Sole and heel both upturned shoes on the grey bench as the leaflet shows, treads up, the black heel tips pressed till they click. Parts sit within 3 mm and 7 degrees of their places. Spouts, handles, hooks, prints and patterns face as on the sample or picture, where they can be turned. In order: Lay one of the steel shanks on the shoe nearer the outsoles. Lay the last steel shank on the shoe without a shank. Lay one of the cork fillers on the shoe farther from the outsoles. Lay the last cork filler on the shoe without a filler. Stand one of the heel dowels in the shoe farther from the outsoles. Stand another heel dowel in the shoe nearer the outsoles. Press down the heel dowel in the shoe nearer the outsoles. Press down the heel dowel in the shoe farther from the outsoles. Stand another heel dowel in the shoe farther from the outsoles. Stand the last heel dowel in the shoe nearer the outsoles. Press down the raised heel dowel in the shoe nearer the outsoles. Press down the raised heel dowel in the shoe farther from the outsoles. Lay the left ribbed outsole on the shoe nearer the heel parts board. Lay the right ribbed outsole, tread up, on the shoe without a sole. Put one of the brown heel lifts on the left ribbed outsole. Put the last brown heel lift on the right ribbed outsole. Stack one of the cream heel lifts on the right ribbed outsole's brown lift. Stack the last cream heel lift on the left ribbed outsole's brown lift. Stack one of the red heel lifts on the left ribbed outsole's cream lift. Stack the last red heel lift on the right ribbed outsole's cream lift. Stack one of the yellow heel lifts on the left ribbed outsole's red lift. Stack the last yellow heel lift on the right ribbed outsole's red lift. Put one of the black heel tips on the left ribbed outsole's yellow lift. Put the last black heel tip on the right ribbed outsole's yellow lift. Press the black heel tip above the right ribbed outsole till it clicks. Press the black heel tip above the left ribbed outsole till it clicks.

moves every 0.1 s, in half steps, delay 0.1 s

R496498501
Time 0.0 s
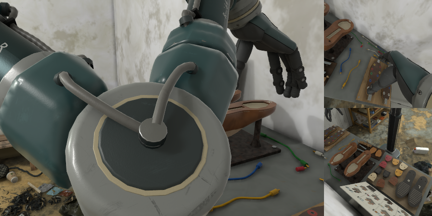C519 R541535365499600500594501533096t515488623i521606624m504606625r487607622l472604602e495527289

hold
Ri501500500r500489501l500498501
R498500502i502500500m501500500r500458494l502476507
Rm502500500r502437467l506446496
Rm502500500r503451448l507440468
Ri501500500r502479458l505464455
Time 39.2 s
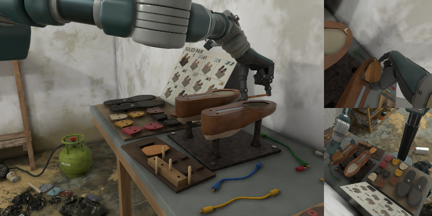C519 R570560443514595474590499544052t515501624i515592626m506544567r490541560l479540554e497503374

hold
R496500501
R496500501
hold
hold
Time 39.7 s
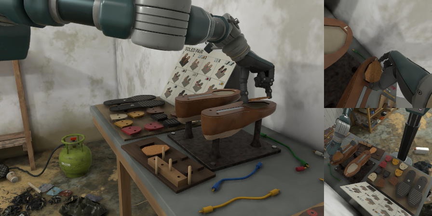C519 R570560443515595474590498544052t515501624i515592626m506544567r490541560l479540554e497504374

hold
hold
hold
R496498501
Rt502506501
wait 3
R498500502493500495500t499506500i500494500
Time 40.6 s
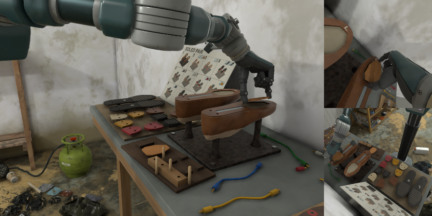C519 R570560443515595474590498544052t517501625i515592626m506544567r490541560l479540554e497504374

R498504502486500492500
R499504504484500491500
R500504502484502491500
R498504500
R498506500
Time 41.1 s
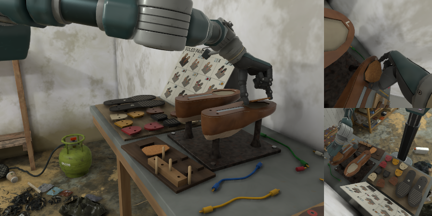C519 R571562443521590463590497543052t516501624i515592625m506544567r490541560l479540554e498504378

R496504501
R496504501
R494502503
R492500503
R493500505
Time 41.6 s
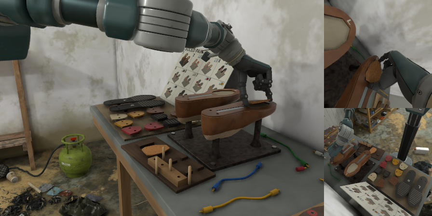C519 R570563443521590463590497544052t515501624i515592625m506544567r490541560l479540554e498505378

R495498507500500498500
hold
hold
hold
Rt500503500i500497500
Rt499500500i500499500
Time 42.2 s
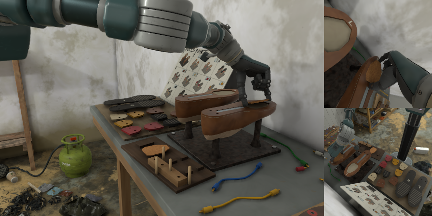C519 R570563443521590463590497544052t515501624i515592625m506544567r490541560l479540554e498505378

Rt500499500i500501500
Rt500498500i500502500
Rt501498500i500503500
Rt501498500i500503500
Rt500497500i500505500m500500503r500500502l500500502
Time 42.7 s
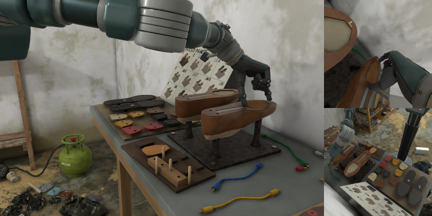C519 R570563444521590463590497544057t515497624i515595625m506544567r490541560l479540554e498505378

Rm500500505r500499504l500498503
Ri500501500m500500505r500499505l500499504
Rm500500504r500500502
Rr500500502
Rl500500501
hold
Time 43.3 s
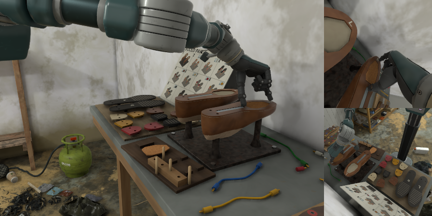C519 R570563444521590463590497544061t514495624i515598625m506544574r491540566l478539559e498505378

R498496500
hold
hold
R496496501
hold
hold
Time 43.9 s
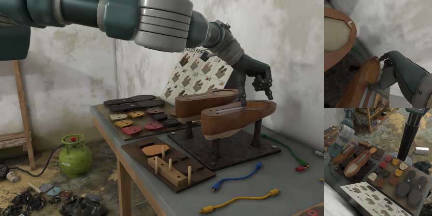C519 R570562444521590463590497544061t514495624i515598625m506544574r491540566l478539559e498505378

hold
R494490503
R489482504
R471474495505500503500
R450472478511500506500
R428476460522500512500e471484416
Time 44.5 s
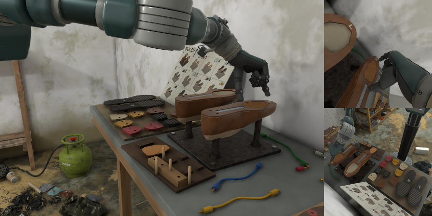C519 R565558442519592466590497544061t514495624i515598625m506544574r491540566l478539559e497503373

R412484446532500519500e455486394
R403494442536500522500e442488386
R403502446536500522500e435488393
R417508455530500519500
R433514467520500513500
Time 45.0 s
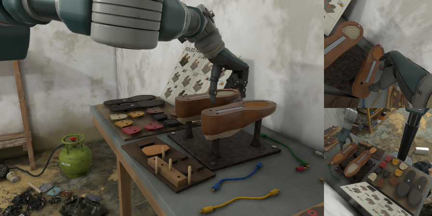C519 R543556430505600492590499543061t514495624i515598625m506544574r491540566l478539559e486500350

R458518481512500508500
R480518491
R494512499502500502500
hold
hold
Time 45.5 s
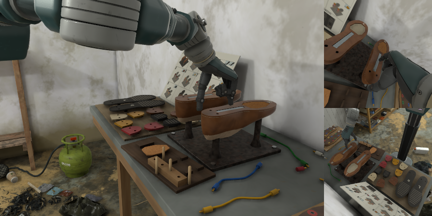C519 R536560427500600500590500543061t514495624i515598625m506544574r491540566l478539559e479500341

hold
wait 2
R498490500
R494478501
R478470502
R457470507
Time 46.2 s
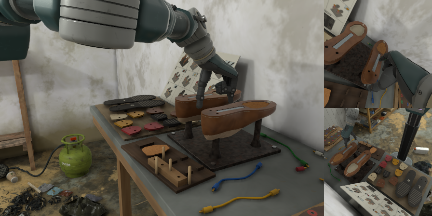C519 R535557427500600500590500543061t514495624i515598625m506544574r491540566l478539559e478499340

R425488511
R403510515500498500500
R393534516
R395550516
R403564515500500498500
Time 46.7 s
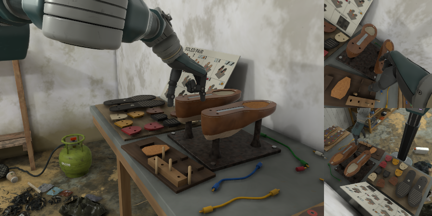C519 R511561430500600501590500544061t514495624i515598625m506544574r491540566l478539559e475500338

R415576513
R431588512500498500500
R449594509500498500500e509536515
R468588505e509532517
R484574503e507528515
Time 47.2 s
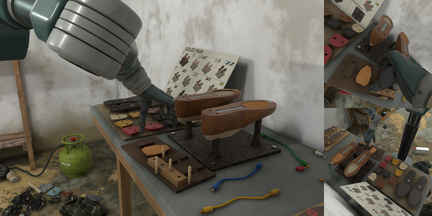C519 R495583432501600501590499544061t514495624i515598625m506544574r491540566l478539559e477509342

R492550501
R496530501
R498514500
hold
hold
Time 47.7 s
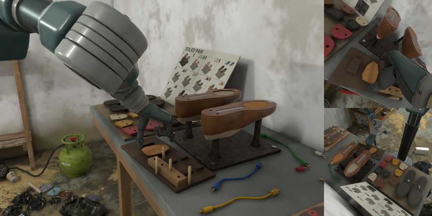C519 R495591432501600501590499544061t514495624i515598625m506544574r491540566l478539559e478513344

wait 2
R498508502
R498520502
R498526502
R498524500
R498514500
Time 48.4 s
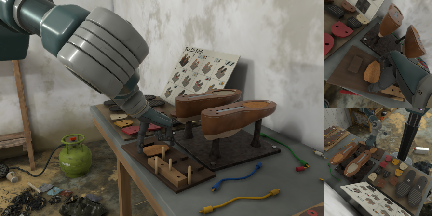C519 R495596433501600501590499545061t514495624i515598625m506544574r491540566l478539559e478515345

hold
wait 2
Rt500507500i500494500
hold
Rt500506500i500494500
Ri500498500
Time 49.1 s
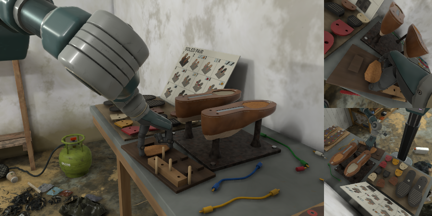C519 R495597433501600501590499544053t515500624i515593625m506544574r491540566l478539559e478515345

Rt501507501i501494501m500500499r500500499l501500499
Rm500500497r500500497l501500497
Rt500507501i500492501
Rm500500497r500500497l500500497
R498494500m500500497
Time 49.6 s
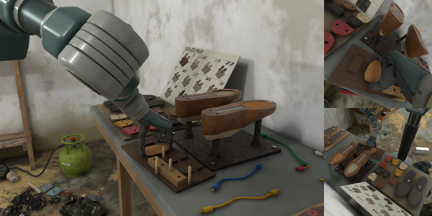C519 R495597433501600501590499544052t515501624i515592625m506544571r491540563l479539557e478515345

R496486501m500500497r499501498l500501498
R498468502
R498448502500500498500
R501426504498500498500
R503406508495500497500
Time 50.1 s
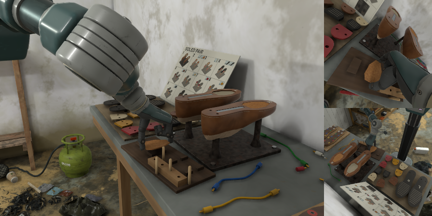C519 R495589433502600500590498544052t515501624i515592625m506544568r490541561l479540554e478511343

R510394512493500497500e510460496
R517390517493500497500
R527392526491500495500
R536398534489500496500
R550408544489500496500
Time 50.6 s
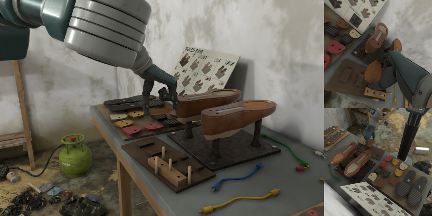C519 R500564436504600495590498544052t515501624i515592625m506544568r490541561l479540554e481504345

R560420553491500495500
R571438559491500495500e544482567
R578456566489500496500e545484573
R585474571489500494500e541492584
R588490572491500493500e534496581
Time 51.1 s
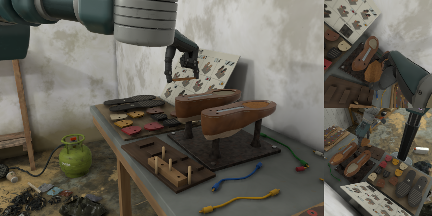C519 R520545452508599485590500544052t515501624i515592625m506544568r490541561l479540554e495500367

R587506570491500493500
R585520571493500493500
R583530569493500495500
R580540563493500495500
R568548553495502495500
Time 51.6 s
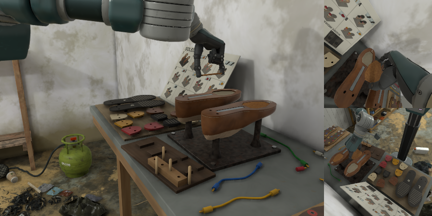C519 R541547468511597478590500544052t515501624i515592625m506544568r490541561l479540554e500501385

R550552540497500494500e501518555
R530548521
R513534506
R504522497
hold
